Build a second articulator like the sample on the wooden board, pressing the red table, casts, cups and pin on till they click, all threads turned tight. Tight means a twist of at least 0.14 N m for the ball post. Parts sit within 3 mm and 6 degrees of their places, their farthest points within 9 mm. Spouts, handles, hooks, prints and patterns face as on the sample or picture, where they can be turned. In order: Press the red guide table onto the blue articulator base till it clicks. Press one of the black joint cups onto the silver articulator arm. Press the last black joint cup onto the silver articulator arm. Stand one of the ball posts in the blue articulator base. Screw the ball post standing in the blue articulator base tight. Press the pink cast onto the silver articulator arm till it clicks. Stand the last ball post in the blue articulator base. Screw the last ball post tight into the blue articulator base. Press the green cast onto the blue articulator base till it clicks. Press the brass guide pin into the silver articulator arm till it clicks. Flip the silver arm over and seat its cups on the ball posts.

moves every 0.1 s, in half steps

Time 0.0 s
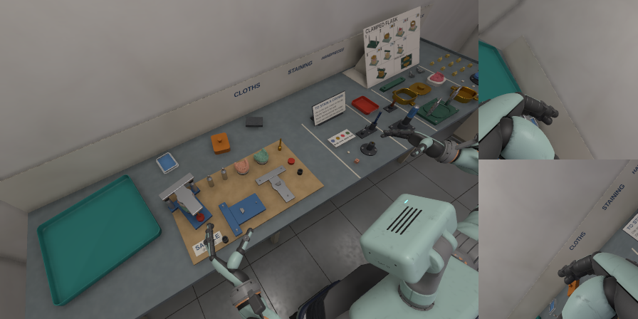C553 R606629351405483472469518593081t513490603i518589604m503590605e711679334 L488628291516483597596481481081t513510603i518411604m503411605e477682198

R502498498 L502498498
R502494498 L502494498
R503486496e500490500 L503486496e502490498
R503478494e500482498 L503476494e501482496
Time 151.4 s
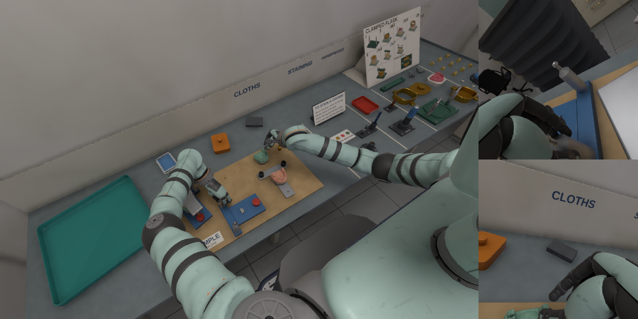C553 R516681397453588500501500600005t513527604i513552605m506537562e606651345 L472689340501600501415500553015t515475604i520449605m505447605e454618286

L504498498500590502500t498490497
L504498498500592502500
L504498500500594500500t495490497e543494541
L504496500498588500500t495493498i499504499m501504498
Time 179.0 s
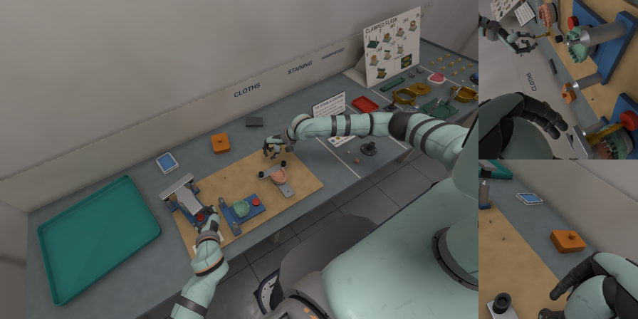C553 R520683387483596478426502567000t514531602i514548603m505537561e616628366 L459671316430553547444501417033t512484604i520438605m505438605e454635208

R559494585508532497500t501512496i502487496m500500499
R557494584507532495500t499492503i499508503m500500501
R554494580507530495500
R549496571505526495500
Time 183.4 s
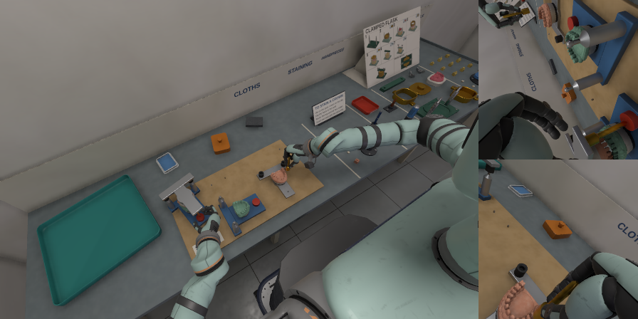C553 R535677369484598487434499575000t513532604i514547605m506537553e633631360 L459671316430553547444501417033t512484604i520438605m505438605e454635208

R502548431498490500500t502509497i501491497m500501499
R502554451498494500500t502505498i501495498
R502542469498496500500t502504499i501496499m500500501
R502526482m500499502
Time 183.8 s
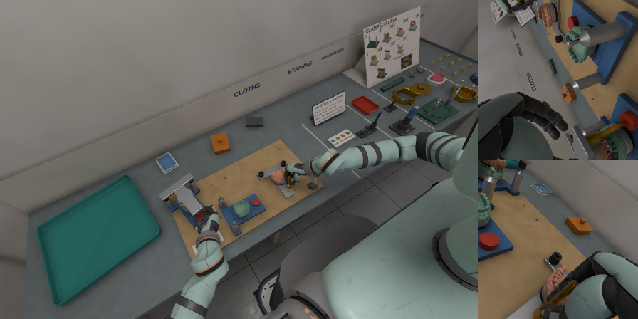C553 R536689355485598485429500571000t514531604i514547605m506538553e633638354 L459671316430553547444501417033t512484604i520438605m505438605e454635208

R501510492t500505499m500499503
Ri500495498
hold
hold
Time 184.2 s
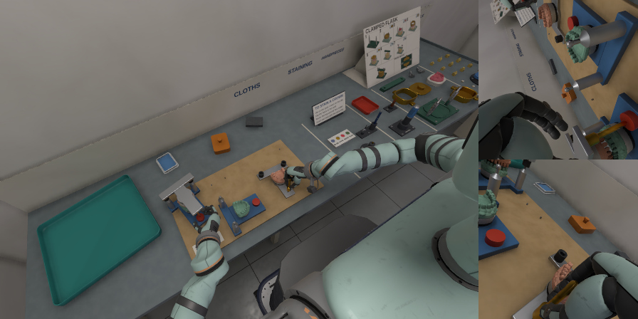C553 R536690354485598485429500570000t513531605i514548605m506537556e633639354 L459671316430553547444501417033t512484604i520438605m505438605e454635208

hold
hold
R504496500
hold
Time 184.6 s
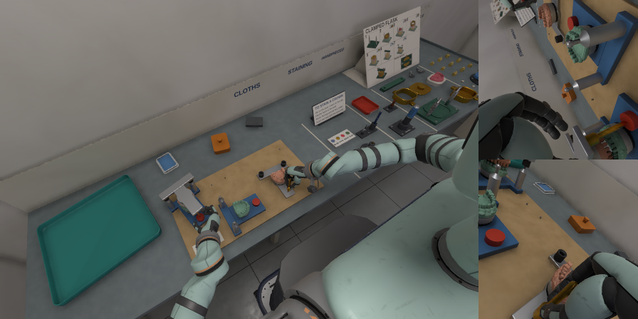C553 R536690355485598485429500571000t513531605i513548605m506537556e633639354 L459671316430553547444501417033t512484604i520438605m505438605e454635208

R502496500
hold
hold
R500504500
R500508500
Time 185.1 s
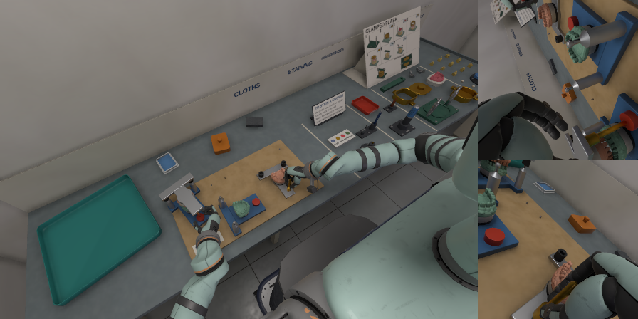C553 R536691355485598485429500571000t513531605i513548605m506537556e633639353 L459671316430553547444501417033t512484604i520438605m505438605e454635208

R500508498
R500508498
R500508500
R502506500
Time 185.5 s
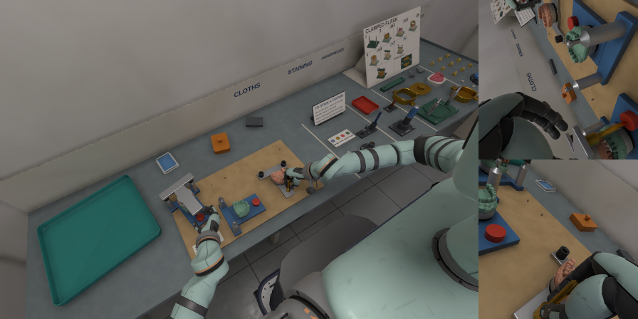C553 R536693355485598485429500571000t513531605i513547605m506537556e633640353 L459671316430553547444501417033t512484604i520438605m505438605e454635208

hold
R502500498t500506498i501494498
Rt500507498i501493498
Rt500508497i501492497m500500499
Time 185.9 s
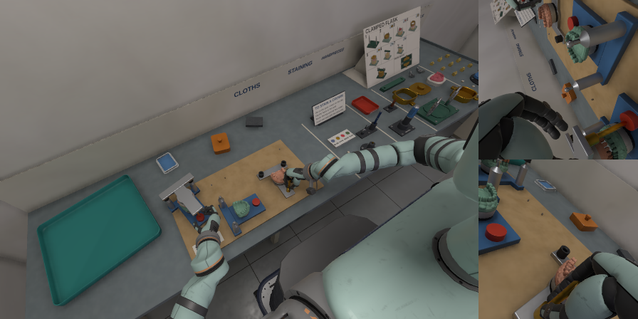C553 R536694355485598485429500571000t513532604i513547605m506537556e633641353 L459671316430553547444501417033t512484604i520438605m505438605e454635208

Rt501510497i502491497m500500498
R502504498t501511496i502490496
R503508496m500501498
R504510498
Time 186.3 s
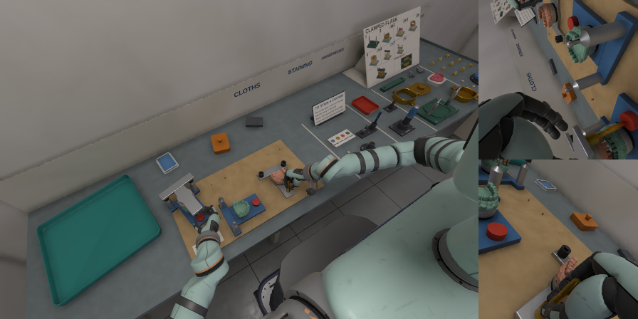C553 R536694355485598485429500571000t514533604i514547605m506537554e633641352 L459671316430553547444501417033t512484604i520438605m505438605e454635208

R504514498
R504516498
R506518497t500508497i501489496
R506518499
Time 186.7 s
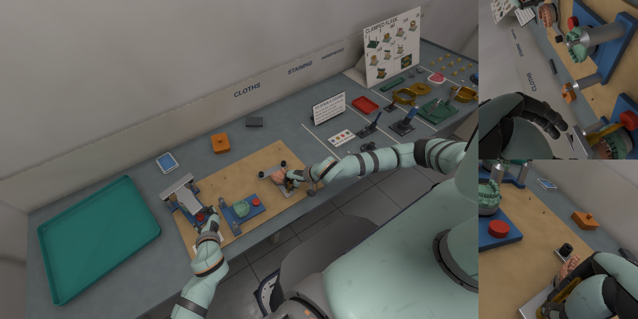C553 R536696354485598485429499570000t514534604i514548605m506538553e633642352 L459671316430553547444501417033t512484604i520438605m505438605e454635208

R504518500
R506518501
R506518501500500498500
hold
hold
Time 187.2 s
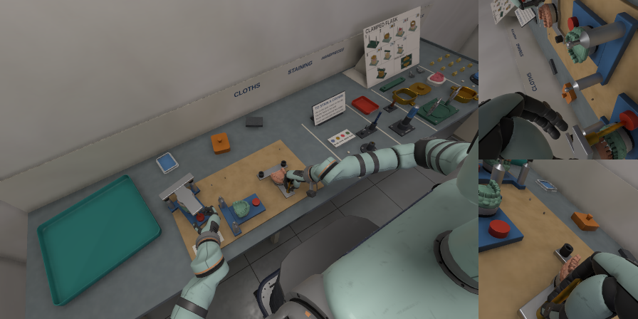C553 R536696354484598486429499570000t514533604i513547605m506538553e633642351 L459671316430553548444501417033t512484604i520438605m505438605e454635208

R506510501t500505499i501494499 L505498507500498496500t500506500i500494500m500494500
R506504501t500500501i500499500e499494504 L512500513497496490500t500511500i500488500m500489500
R504498501t500499500i500501500 L521502520496494482500t500516500i500484500m500485500
R504492501t500498500i500502500 L529502527495492476500
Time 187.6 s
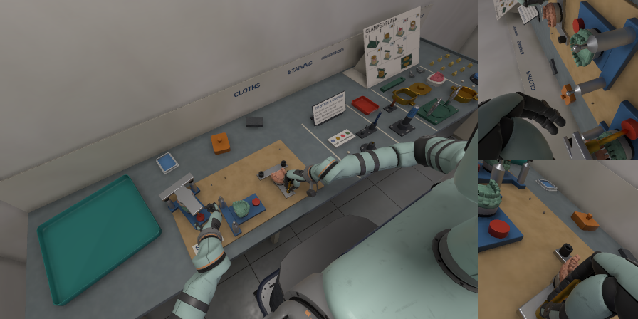C553 R536696354485598485429499570000t514532605i513548606m506538553e633641352 L461671318433559545447504415052t512493604i520428606m505428605e455637211

R504484501t500498499i500502499 L536502530494492470500m500493500
R506474503t500497499i500503499 L538502532494490466500
R506462503t499491500i499507500m500499503 L540502531494490466500
R509452505i499507500 L538504530494490466500
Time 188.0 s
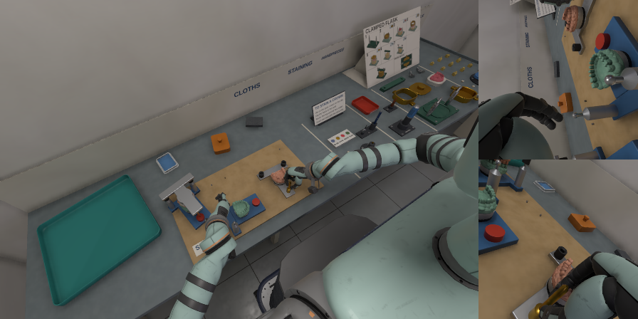C553 R537691355485598485429500570004t514528604i513552605m506538553e634639354 L470673325446576537455512411066t512500604i520422605m505422605e456643220

R513448508m500499506 L538506530494490466500
R520450512m500500503 L538504530494490466500
R532456518 L538504530494490466500
R546462527m500500502 L538504532494490466500
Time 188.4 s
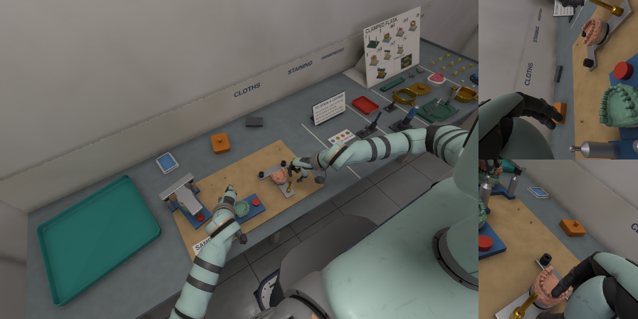C553 R540681358485598485429500570012t513522604i513557605m506537558e639632357 L477675331463588531465517408066t512500604i520421605m505421605e460648230

R554470528t500499500 L538504532494490466500
R554480528 L536504530494490466500
R541488521m499500502 L536506530494490466500
R524490513 L536506530494490466500
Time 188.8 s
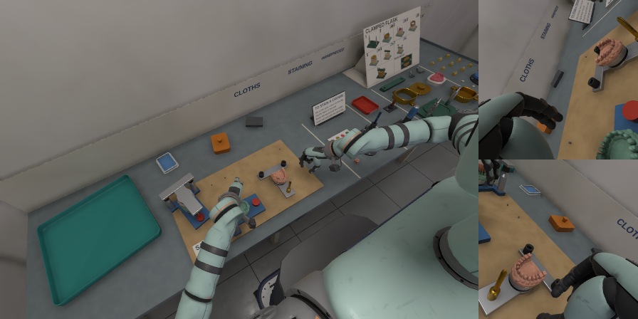C553 R552676365485598485429500570013t513521604i513558605m506537560e649622357 L487678339487596523479520404066t512500604i520421605m505421605e464652238

R511494505m500500502 L534506530496490466500
Rm500500502e500492504 L534508530496490466500
L534506528494490466500
L536506528494490466500
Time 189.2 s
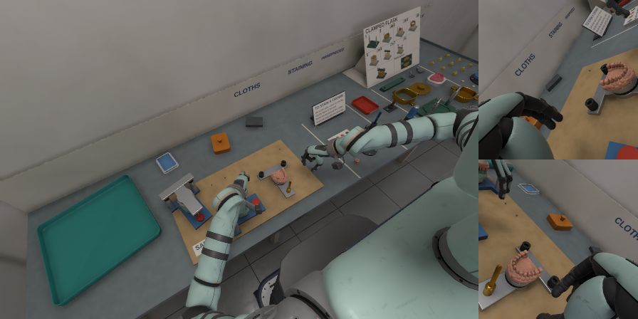C553 R553676366485598485429500570013t513521604i513558605m505536562e650620358 L495680346511598519492520402066t512500604i520421605m505421605e469655246

L536508530494490466500
L536508530494490466500
L534508528494490468500
L534508528496490468500
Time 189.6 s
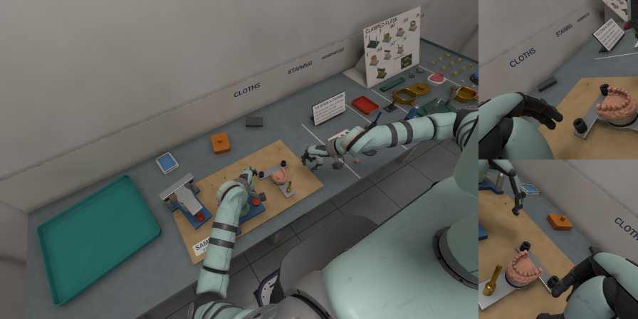C553 R554676366485598485429500570013t513521604i513558605m505536562e650620358 L504682354534593516504515401066t512500604i520421605m505421605e474657252

L536508528496490466500
L536508528494488466500
L536508528494488466500
L536510528494490466500
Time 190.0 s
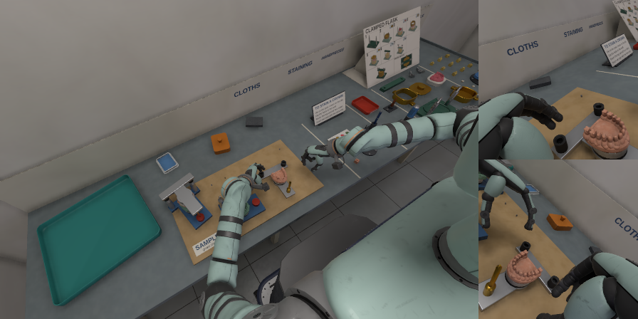C553 R553676366485598485429500570013t513521604i513558605m505536562e650620358 L513684361556581516516509402066t512500604i520421605m505421605e481658258

L533510526494490468500e515498524
L529508523497492472500e501492524
L520504516498494480500e496492517
L511500509499496488500e495494511
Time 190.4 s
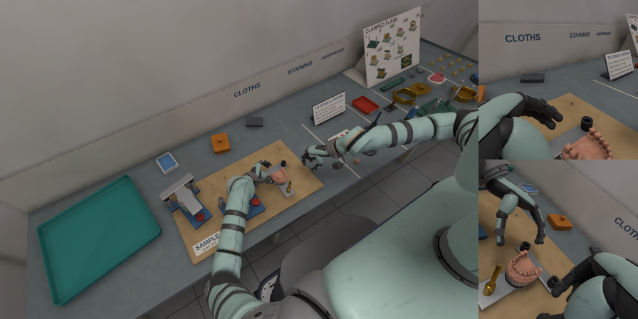C553 R554676366485598485429500570013t513521604i513558605m505536562e650620358 L519686366570570517522502402066t512500604i520421605m505421605e482657263

Le497498506
L500498498
hold
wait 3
R498498496
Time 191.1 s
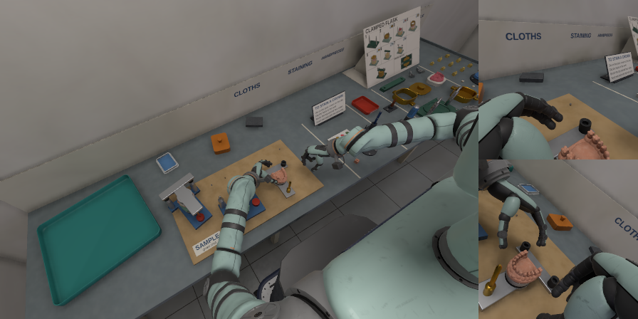C553 R554676366485598485429500570013t513521604i513558605m505536562e650620358 L520687367572567517523500403066t512500604i520421605m505421605e482657264

L498496496
hold
hold
hold
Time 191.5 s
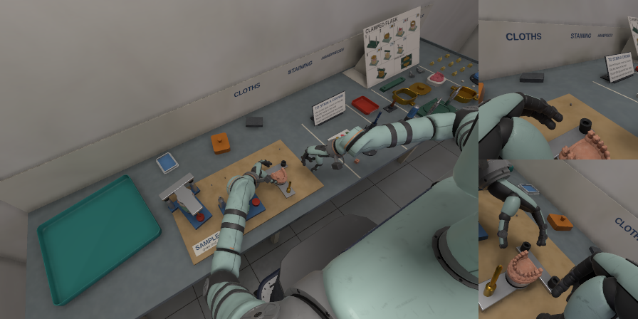C553 R553676365485598485429500570013t513521604i513558605m505536562e650620358 L520686367572567517523501403066t512500604i520421605m505421605e481657264

L506506497
L512514499500498500500
L518522500e505498505
L520530500e495494511
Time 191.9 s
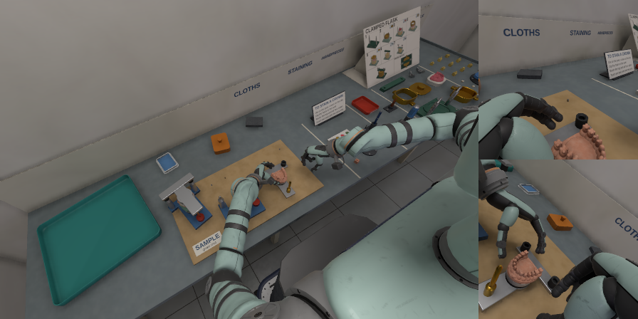C553 R553676365485598485429500570013t513521604i513558605m505536562e650620358 L523691367572567518524500403066t512500604i520421605m505421605e483657264

L520530502e494492515
L518528502t500496500i500503500m500503500e496492517
L514524500t500494500i500505500m500505500e501494512
L510518501t500494500
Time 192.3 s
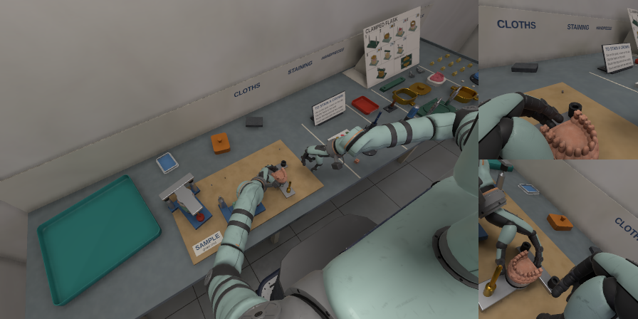C553 R553676366485598485429500570013t513521604i513558605m505536562e650620358 L527697368572567518524500403059t512497604i520425605m505425605e482656267

L508510499t500494500i500505500m500505500
L504502498t500494500i500505500m500505500
Lt500499500i500505500m500505500
L500498498i500499500m500505500
Lt501492500i500503500m500503499
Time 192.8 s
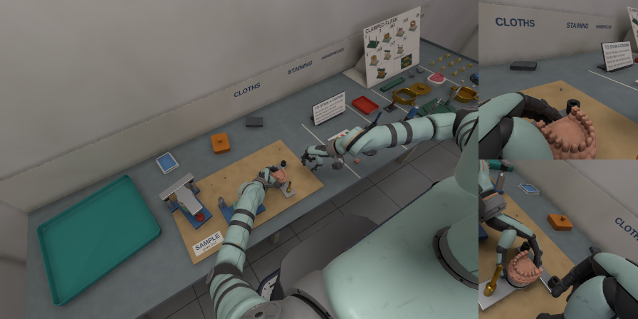C553 R553676366485598485429500570013t513521604i513558605m505536562e650620358 L528699368572567518524500403054t512495604i520427605m505430606e483656268

Lt501476498i499510500m500509498
Lt503463492i499518498m500515496
Lt503460489i498520497m499518495
Li498520497m499519495
Li498521497
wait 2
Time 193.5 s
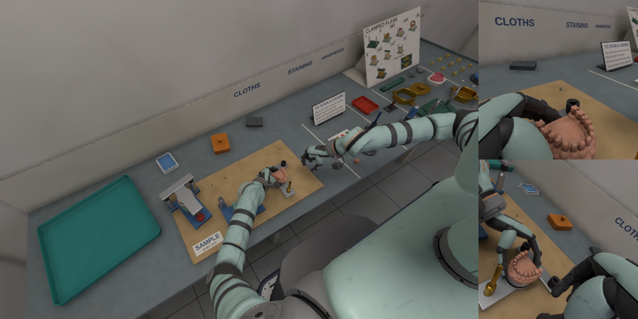C553 R553676365485598485429500570013t513521604i513558605m505536562e650620358 L528699368572567518524500403049t512491605i520429605m505431605e483656268

L500490498
L500478498
L498460498
L496446497498500498500t506461488
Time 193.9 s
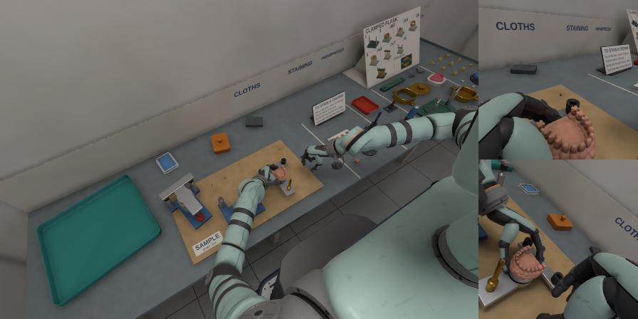C553 R553676366485598485429500570013t513521604i513558605m505536562e650620358 L528695368572568518524500403049t511491604i519429605m505431605e483656267

L489440491493500495500
L480436486487500490500
L470438482478500487500
L461444479472500483500
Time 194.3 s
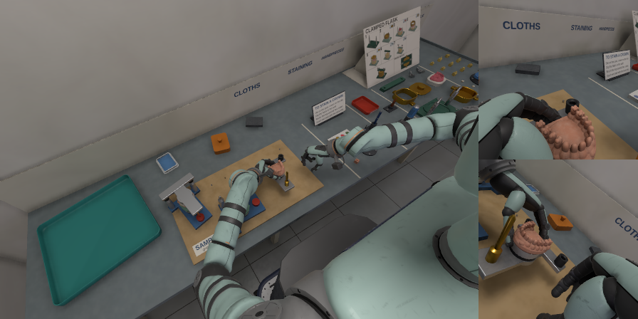C553 R553676365485598485429500570013t513521604i513558605m505536562e650620358 L523681365577563509524485404049t511491605i519429605m505430605e476653267

L459446477470500482500
L457446477470500482500
R500496496 L457446477470500482500
L459446477469502480500
